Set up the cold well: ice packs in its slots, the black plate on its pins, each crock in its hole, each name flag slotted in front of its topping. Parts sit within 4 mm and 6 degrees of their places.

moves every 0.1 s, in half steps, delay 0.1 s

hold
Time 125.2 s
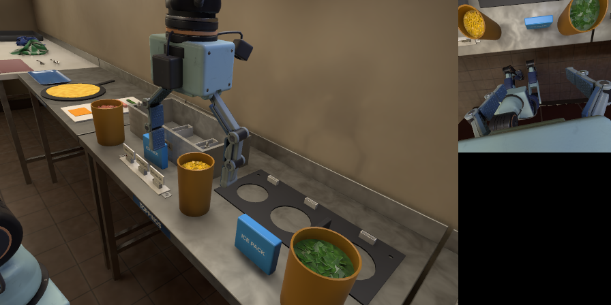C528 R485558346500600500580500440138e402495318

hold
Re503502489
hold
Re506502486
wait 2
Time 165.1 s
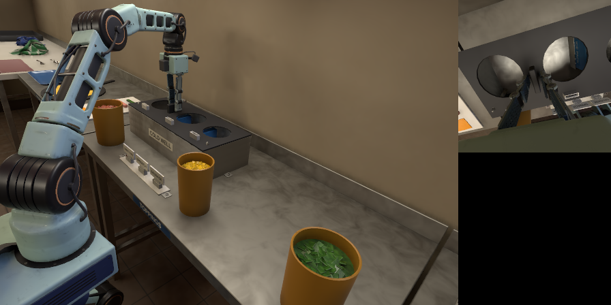C528 R449592512501600498569498427028e423524429

R508420477500514500514
R515424450500522500500
R523446421500526500512
R529470403500528500500
R529488398500528500512
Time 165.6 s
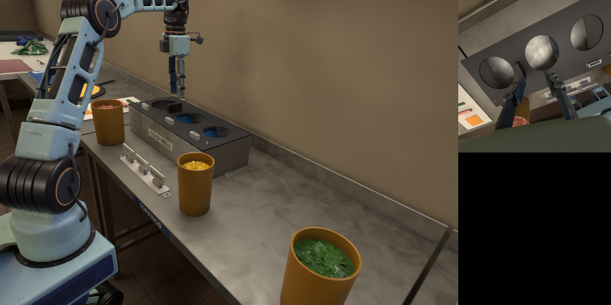C528 R455574495501600499553498415053e422511415

R531502398500528500500
R533508395500530500512
R531510396498530501500
R531512398498528501512
R531512398500528500500
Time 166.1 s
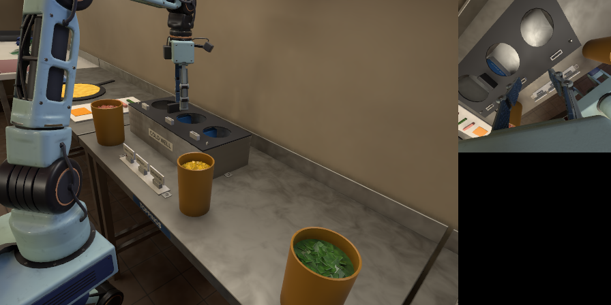C528 R463576470501600499530499405072e420501396

R531512396500528500512
R529512398498528501500
R532512400498528501512
R532512400498528501500
R531512396500528500512
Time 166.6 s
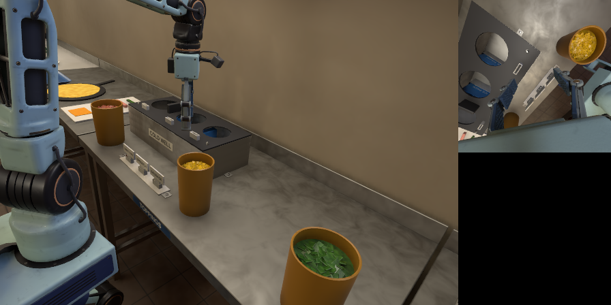C528 R472579439500600499501499400097e419495371

R529512398500528500500
R532512400498528501510
R530510406498526501500
R527510418498522499503
R518506439499516498500
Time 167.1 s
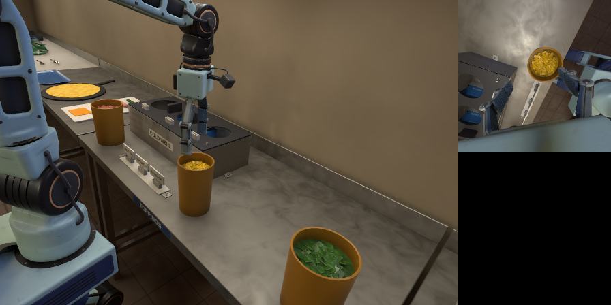C528 R480582415500600500478500403114e417495357

R511504466500508500500
R506502484498504501500
R503502495
R499500498
hold
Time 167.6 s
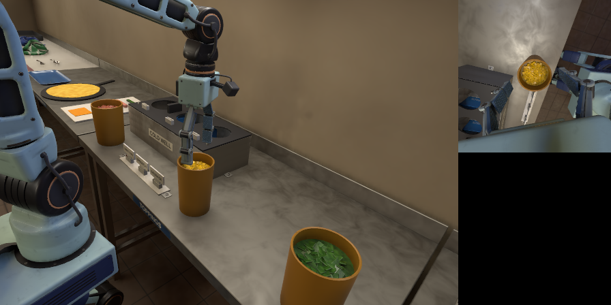C528 R482583407500600500471500404114e416495353

hold
R501504502
R499520502
R495536504
R497544503
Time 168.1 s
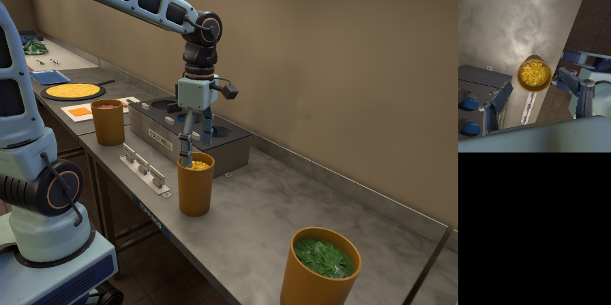C528 R482586408500600499472499404114e416495354

R498544501502500499500
R500534500
R500522500
R500510500
hold
